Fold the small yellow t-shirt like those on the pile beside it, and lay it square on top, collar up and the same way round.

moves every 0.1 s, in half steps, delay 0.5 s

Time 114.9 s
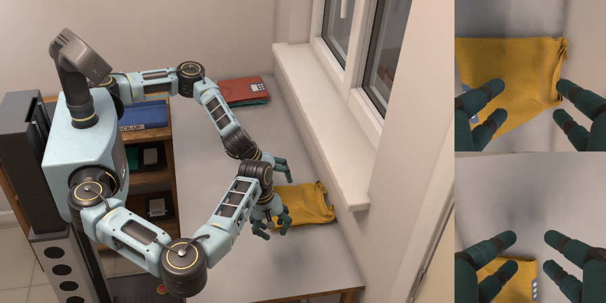C541 R520750449519598502403519487028t518478631i519522631m481522631r481478631e470699384 L531759505559581508580441511052t518534631i519466631m481466631r481534631e466701569

R438500461498500514500 L468524488500500494500
R442500465498500514500 L472526490
R448500470498500512500 L476524492500500496500
R454500474498500512500 L480522494
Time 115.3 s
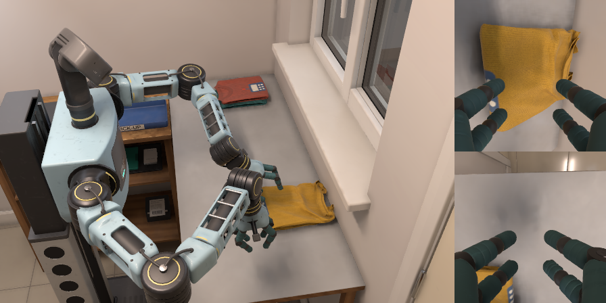C541 R510750441511599501401511487028t518478631i519522631m481522631r481478631e462699376 L525762502561579508578439510052t518534631i519466631m481466631r481534631e466703568

R468500484 L484516498500500498500
hold
hold
hold
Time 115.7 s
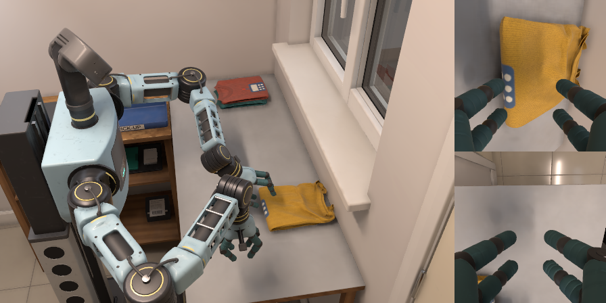C541 R499750434503600500401503487028t518478631i519522631m481522631r481478631e456698371 L520766499563577508577436510052t518534631i519466631m481466631r481534631e466706567

R498498502
hold
hold
hold
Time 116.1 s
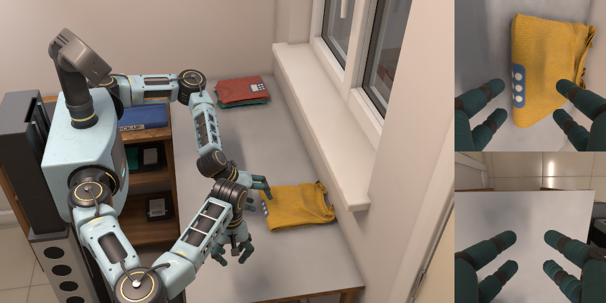C541 R496750432500600500401500487028t518478631i519522631m481522631r481478631e453698369 L519768499564577508576436510052t518534631i519466631m481466631r481534631e466707567

R498498504 L500498502
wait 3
L498500502
L498504502
L500508502
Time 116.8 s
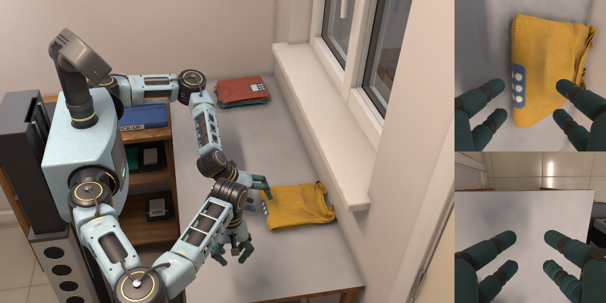C541 R496750432500600500401500487028t518478631i519522631m481522631r481478631e453698369 L519768499563577508576436510052t518534631i519466631m481466631r481534631e466707567

L500512502
L502512502
L502514502
L502512502
L502512502
